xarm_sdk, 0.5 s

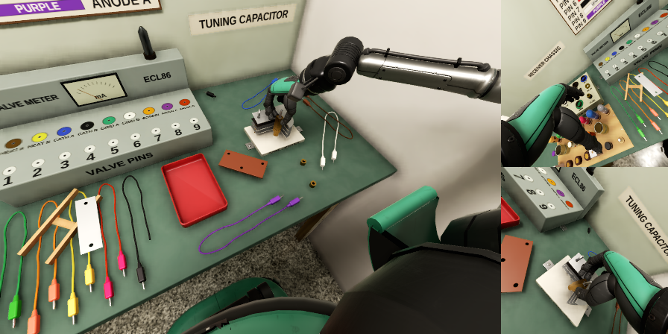R 474 -328 883, 0 -4 -100, 96 29 -1, 22, tips 15 29 124, 24 65 125, 6 65 125, -10 40 66, -21 39 60. L 320 378 1071, 0 0 -100, -100 0 0, 96, tips 15 12 123, 21 -106 124, 4 -106 125, -13 -107 122, -28 -104 102. Base. Head -28 47. Camera 134 -37 1261, 49 -32 -81, -46 -89 7
right.set_servo_cartesian([473.8, -327.8, 882.8, -179.3, 2.3, 106.6])
right.set_gripper_position(193)
right.move_thumb(15.0, 28.6, 124.4)
right.move_index(24.0, 65.4, 125.2)
right.move_middle(6.4, 65.4, 125.5)
right.move_ring(-9.7, 40.3, 65.8)
right.move_little(-21.5, 38.7, 59.7)
left.set_servo_cartesian([319.7, 377.9, 1071.1, 180.0, 0.0, -89.9])
left.set_gripper_position(850)
left.move_thumb(15.1, 12.0, 123.1)
left.move_index(21.1, -105.7, 124.2)
left.move_middle(4.0, -106.2, 125.3)
left.move_ring(-12.5, -106.9, 121.5)
left.move_little(-28.1, -104.4, 102.2)
base.move(0.0, 0.0, 0.0)
head.move(-27.6, 47.0)

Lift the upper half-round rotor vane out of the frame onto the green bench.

right.set_servo_cartesian([474.0, -327.8, 883.7, -179.3, 2.3, 106.6])
right.set_gripper_position(76)
right.move_thumb(15.0, 35.5, 124.4)
right.move_index(24.1, 58.2, 125.3)
right.move_middle(6.3, 56.8, 125.6)
right.move_ring(-9.7, 40.4, 65.8)
right.move_little(-21.0, 39.5, 59.1)
left.set_servo_cartesian([319.9, 378.0, 1071.0, 180.0, 0.0, -89.9])
base.move(-0.1, 0.0, 0.0)
